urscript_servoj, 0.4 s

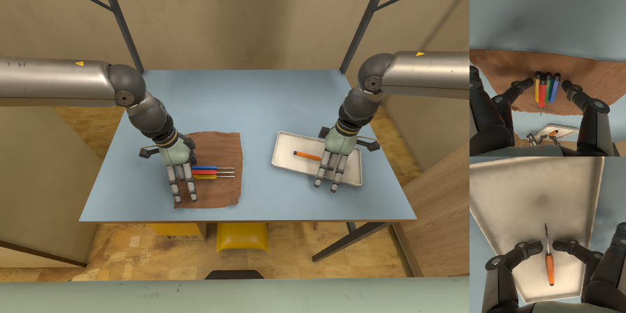R joints 107 48 -125 104 -67 9 -16, 496 -298 6, -6 1 -100, -94 34 6, 13, tips 0 -16 129, 23 103 129, 0 15 130, -23 103 129. L joints 103 41 -116 117 -57 5 -15, 462 124 24, 0 -24 -97, 100 0 0, 46, tips 0 33 145, 23 -103 129, 0 -31 147, -23 -103 129. Torso joints 676. Base. Camera 127 -1 571, 57 -1 -82, -1 -100 0
servoj([1.8753, 0.8370, -2.1863, 1.8226, -1.1696, 0.1543, -0.2845]) # right
rq_move(228) # right
set_thumb([0.000, -0.016, 0.129]) # right
set_index([0.023, 0.103, 0.129]) # right
set_middle([0.000, 0.015, 0.130]) # right
set_ring([-0.023, 0.103, 0.129]) # right
servoj([1.7996, 0.7164, -2.0227, 2.0377, -0.9899, 0.0899, -0.2687]) # left
rq_move(161) # left
set_thumb([0.000, 0.033, 0.145]) # left
set_index([0.023, -0.103, 0.129]) # left
set_middle([0.000, -0.031, 0.147]) # left
set_ring([-0.023, -0.103, 0.129]) # left
set_torso([0.676])
set_base([0.000, 0.000, 0.0000])

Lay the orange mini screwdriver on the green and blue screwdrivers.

servoj([1.8723, 0.8365, -2.1862, 1.8212, -1.1668, 0.1523, -0.2849]) # right
rq_move(240) # right
set_thumb([0.000, -0.012, 0.129]) # right
set_index([0.023, 0.102, 0.129]) # right
set_middle([0.000, 0.011, 0.130]) # right
rq_move(160) # left
set_thumb([0.000, 0.034, 0.145]) # left
set_index([0.023, -0.102, 0.130]) # left
set_base([0.000, 0.000, -0.0002])
